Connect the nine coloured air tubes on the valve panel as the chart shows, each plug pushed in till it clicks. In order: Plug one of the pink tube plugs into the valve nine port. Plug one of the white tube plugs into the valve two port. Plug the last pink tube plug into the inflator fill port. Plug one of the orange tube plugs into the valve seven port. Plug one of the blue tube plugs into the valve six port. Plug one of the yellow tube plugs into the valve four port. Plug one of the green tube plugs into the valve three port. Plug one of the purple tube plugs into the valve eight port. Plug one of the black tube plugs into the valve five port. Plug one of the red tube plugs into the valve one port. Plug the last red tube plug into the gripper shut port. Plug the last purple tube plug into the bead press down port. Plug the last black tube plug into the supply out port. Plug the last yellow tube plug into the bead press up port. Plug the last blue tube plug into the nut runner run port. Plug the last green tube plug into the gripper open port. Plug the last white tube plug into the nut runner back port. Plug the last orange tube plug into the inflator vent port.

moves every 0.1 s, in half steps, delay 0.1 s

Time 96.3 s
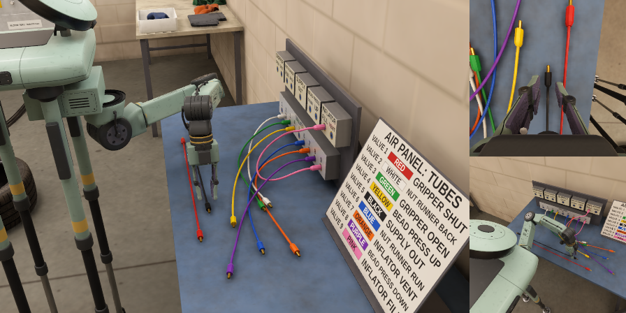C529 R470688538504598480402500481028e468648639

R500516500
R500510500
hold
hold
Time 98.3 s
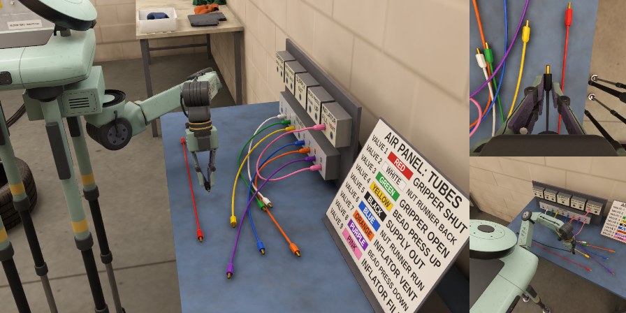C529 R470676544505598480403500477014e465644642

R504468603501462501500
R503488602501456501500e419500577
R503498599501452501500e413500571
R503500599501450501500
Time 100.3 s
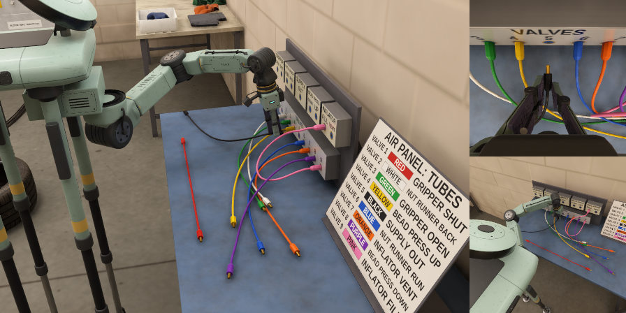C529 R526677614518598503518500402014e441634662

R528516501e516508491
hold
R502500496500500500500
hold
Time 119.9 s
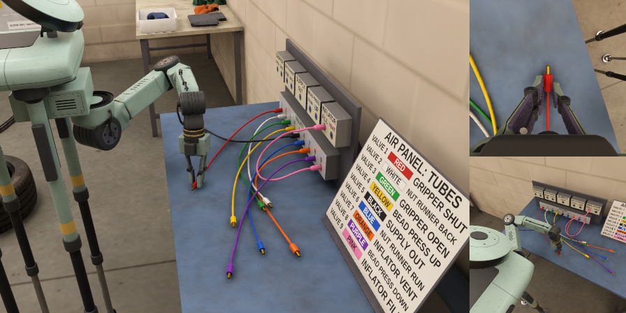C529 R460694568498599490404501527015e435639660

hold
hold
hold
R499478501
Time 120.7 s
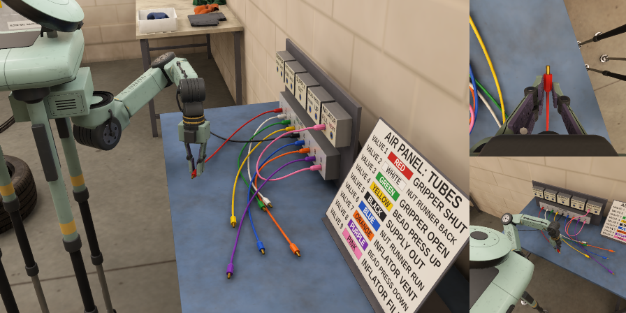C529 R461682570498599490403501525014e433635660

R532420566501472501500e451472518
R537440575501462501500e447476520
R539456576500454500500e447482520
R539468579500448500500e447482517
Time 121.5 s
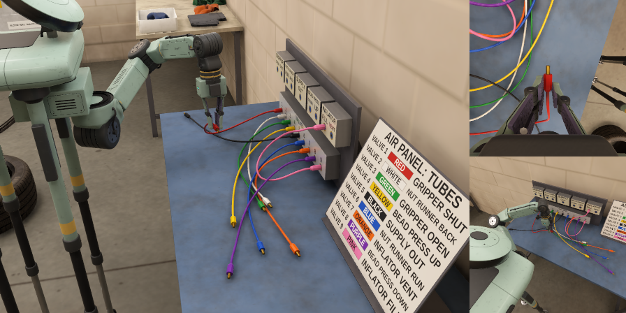C529 R476660601503599490407499463014e413626667

R533476570501452499500e469474499
R520486542501470499500
R508496514
hold
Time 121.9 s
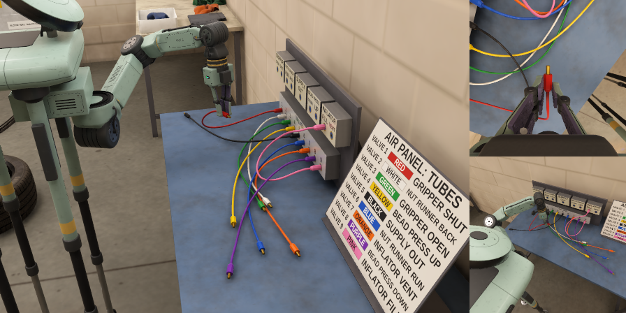C529 R482656612506599492422500438014e407621667

hold
hold
hold
hold
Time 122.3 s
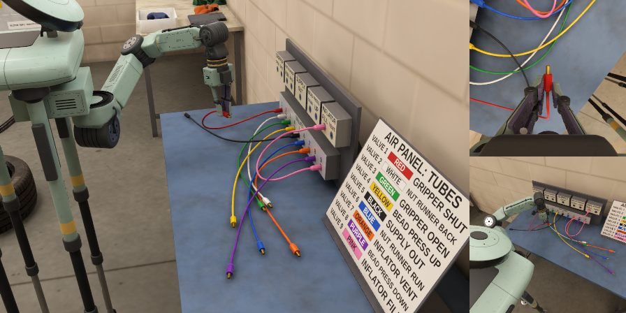C529 R482656612507599492421500438014e407621667

R500502500
Re500490503
R500500500e500482506
Re500482506
R500500500
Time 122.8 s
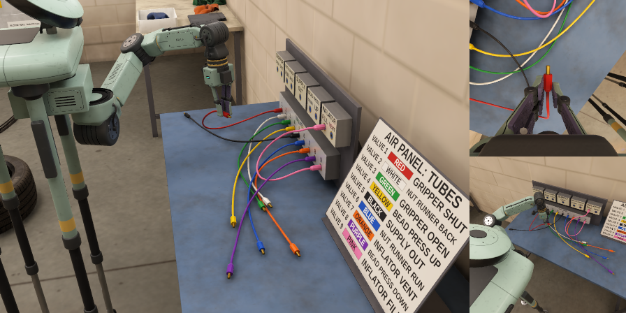C529 R482656612506599492421500438014e407619668

Re500494500
hold
hold
hold
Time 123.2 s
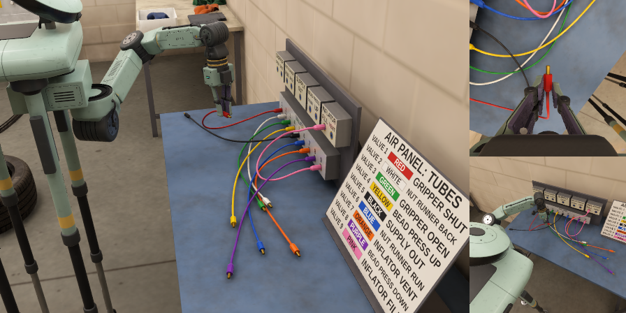C529 R482656612506599492421500438014e407618668

R515490530500478500500
R531478562501456501500
R536472576500448503500e487474493
R536474576500446500500e492476491
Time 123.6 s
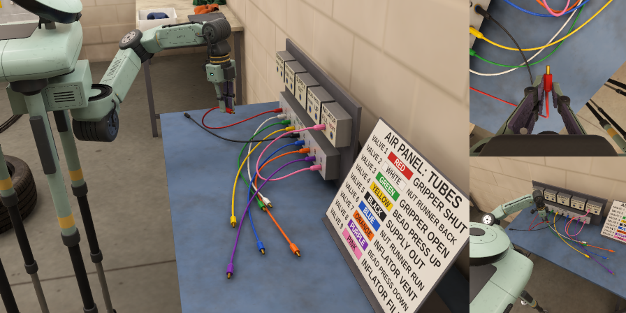C529 R485654619507600493432500427014e406616668

R536472576501446499500e504500499
R537474577501446499500e514504498
R539476576501446501500
R537474575503448500500
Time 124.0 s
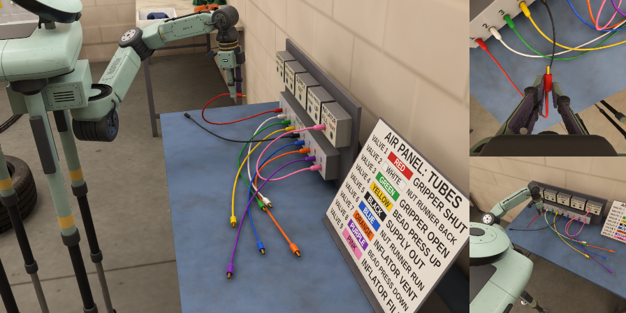C529 R493648635509600496466499406014e406615667

R539472576501450499500
R543472583501454499500e526480481
R551478589503462500500e542486477
R561484591503470500500e560496473
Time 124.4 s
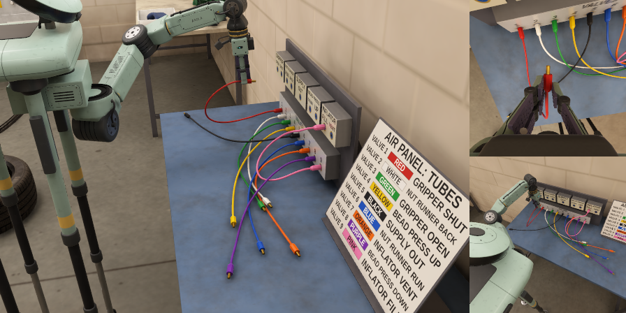C529 R501642652509600499503499400014e411611664

R571504578501482499500e574510471
R573522560501492499500e577520468
R563528537
R546526517
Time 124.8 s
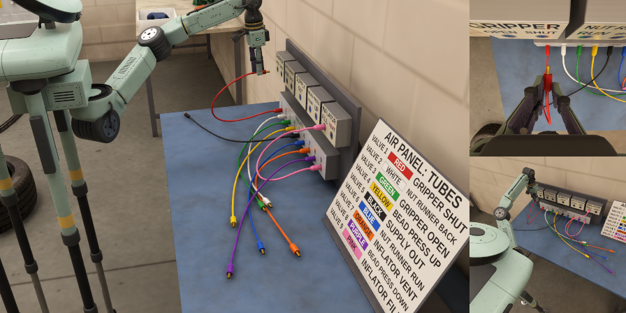C529 R515642669508600500518498402014e427613657

R524518505
R508508500
hold
hold
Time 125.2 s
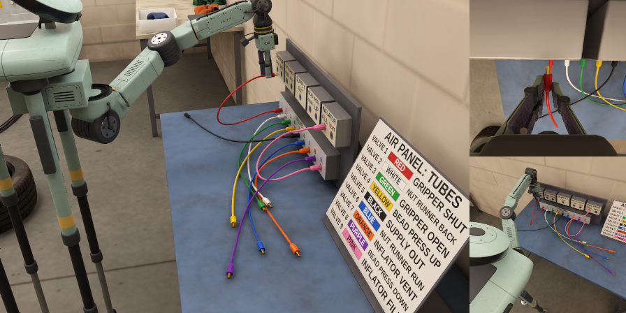C529 R522646672509600501519499402014e433616655

hold
hold
hold
R510498502503498500500
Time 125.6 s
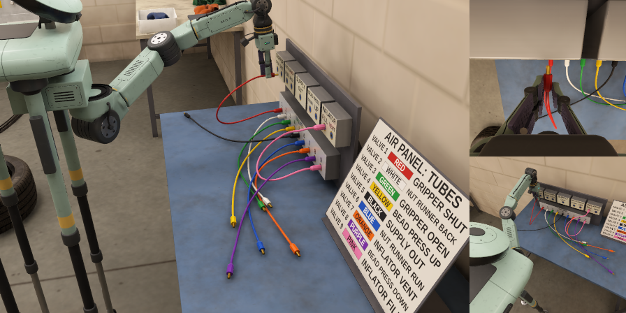C529 R522646672509600501518499402014e433616655

R518498505
R520500503
R517502503
R520500503
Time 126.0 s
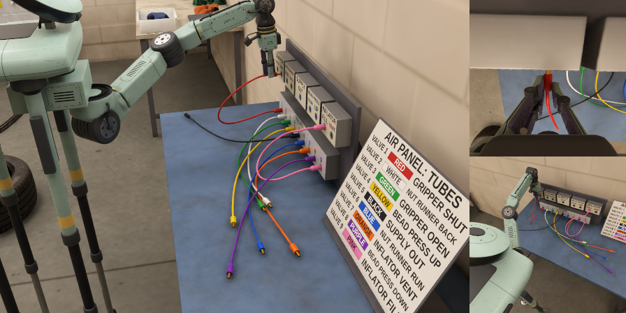C529 R524646672509600502519500402014e436616652

R523500503
R525500504
R525500504
R523502503
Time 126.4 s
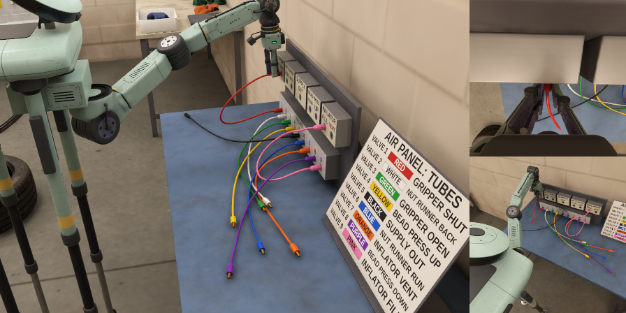C529 R527645673507600502519500402014e443617647

hold
R507500502
R500500500
R499500499
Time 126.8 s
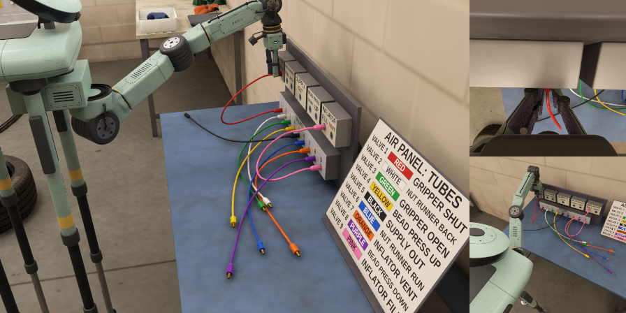C529 R528646673507600502519501402014e444617645

hold
hold
R500500500500500500514
hold
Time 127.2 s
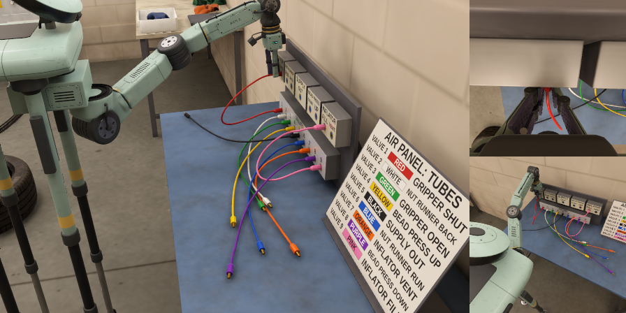C529 R528646673509600502519501402014e442617648

hold
R500500500
hold
hold
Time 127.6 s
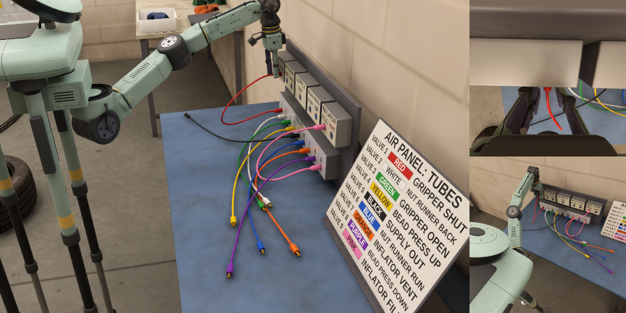C529 R528646673509600502519501402028e442617648

R499496499
R490478493
R481458482
R470450454e461464512
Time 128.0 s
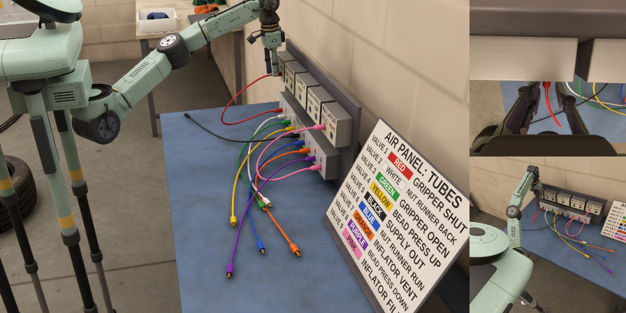C529 R527643672509600502519501402028e441616648

R466454420500502500500e449462518
R468472396499506501500e456474517
R472488383499510501500e466480513
R477498379499516501500e476484506
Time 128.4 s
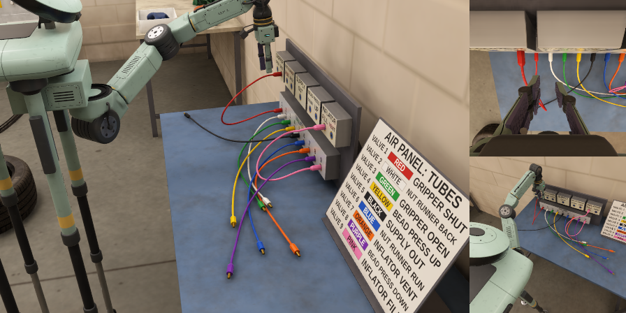C529 R520635654509600503517501401028e432609651

R477500376497520500500e486490502
R478502381497526500500e500502500
R478504381499530501500e517518500
R479504385499534501500e524518496
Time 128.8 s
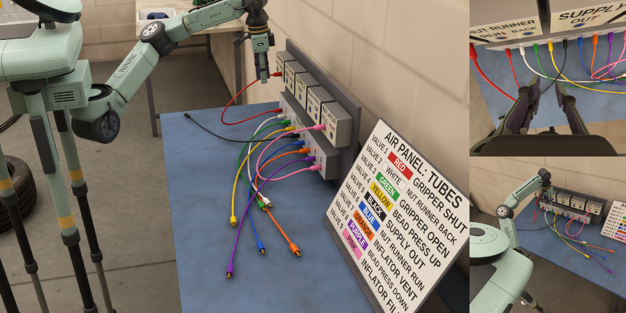C529 R515635628510600501500501400028e428607652

R481502386497538500500e524508488
R481502389499538501500e525502482
R481502389499538501500e530500477
R482504391499538501500e530500474
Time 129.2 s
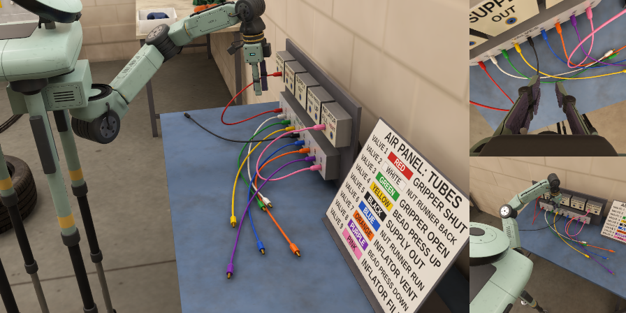C529 R511635604510600499473501404028e433609650

R481504392497538500500e532502470
R482506393497538500500e535502467
R481510392499538501500e539504463
R480514395499538501500e541506459
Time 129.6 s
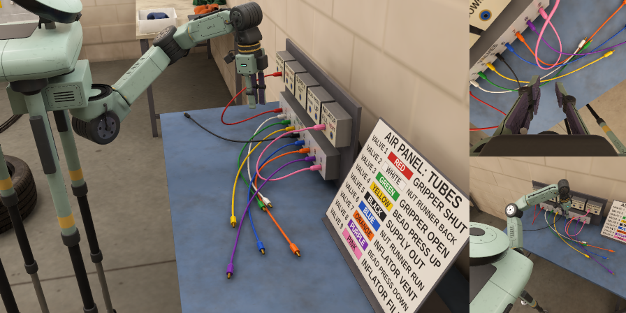C529 R507636580508600495447501415028e441609643

R480518395499538501500e541508456
R480520395499538499500e542510452
R482524393499538499500e543510449
R480526395499538501500e543512443
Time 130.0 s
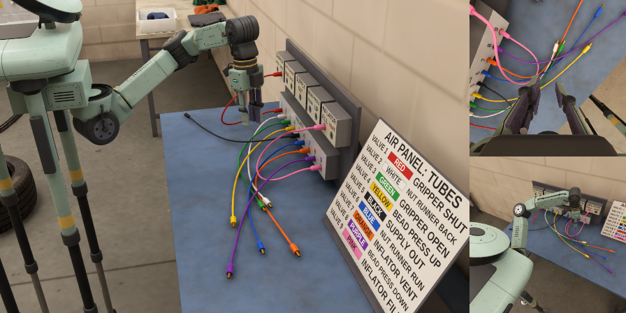C529 R502640557507600493425501434028e450610633

R480528395499538501500e541514439
R482530396499536499500e539516436
R480530395499538499500e537516432
R480528398497538500500e533516427
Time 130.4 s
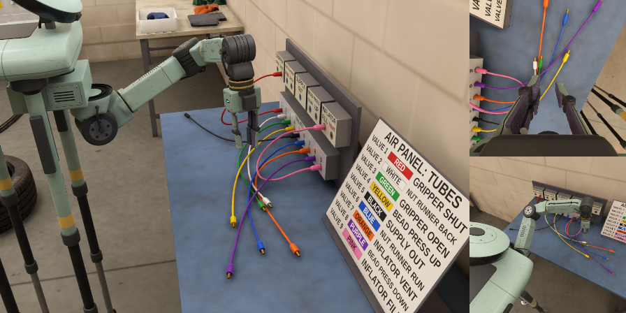C529 R498647534504600492409500457028e459613619

R482528396497538500500e532518420
R482530393500536500500e528520416
R479532390500534500500e522518413
R478532389499530499500e517518410
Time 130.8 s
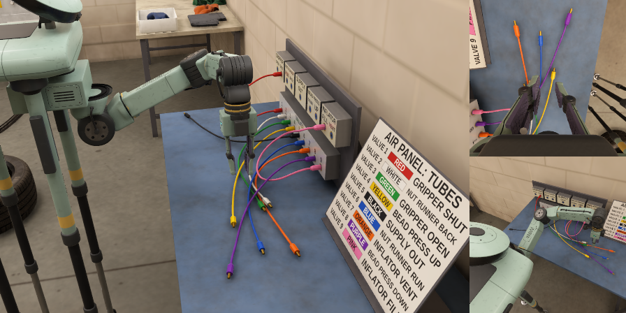C529 R494653511501600491401500484028e466616602

R479532388497526500500e511520404
R482536388497520500500e506522401
R481542389499516499500e500524404
R482552402499510499500e497526415
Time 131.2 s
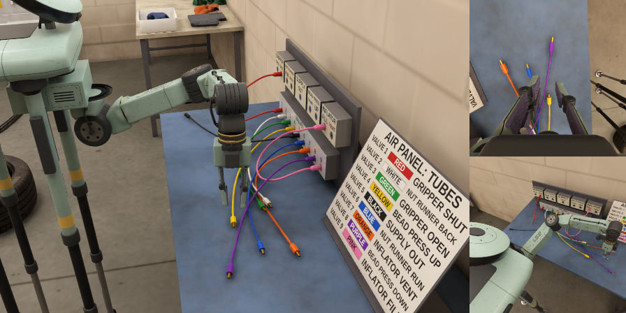C529 R489661487499600490400499503028e468621581

R485562420499506499500
R493562452
R498550480
R502528496
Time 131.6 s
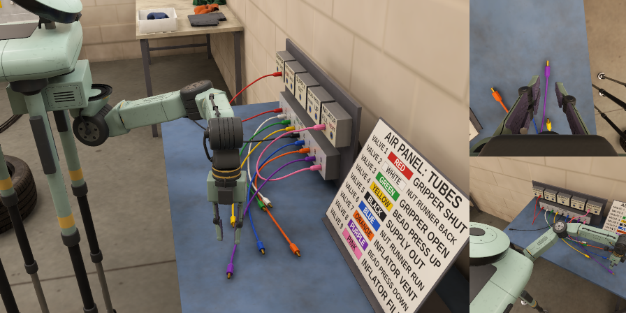C529 R487673472499600491400499507028e468627565

hold
hold
hold
hold
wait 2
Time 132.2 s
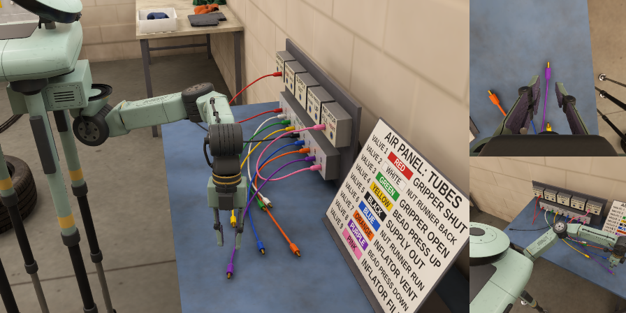C529 R487675472499599490400500507028e468629566

R501498501
hold
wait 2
R499530499500504500500
R499560496500506500500e507524504
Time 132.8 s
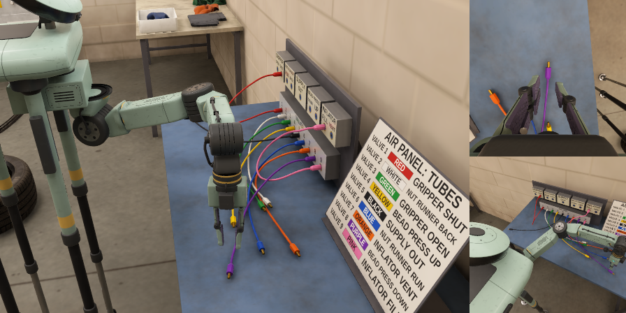C529 R487675472499599490400500507028e468629566

R500574497500506500500e508528506
R499568499
R499552501500502500500
R500532500
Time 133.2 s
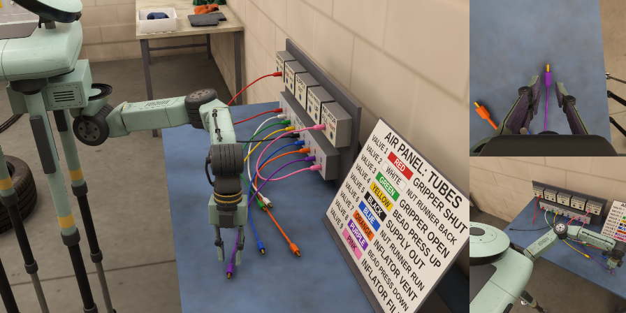C529 R487689472499599490401500511028e470635566

R500518500
R500510500
hold
hold
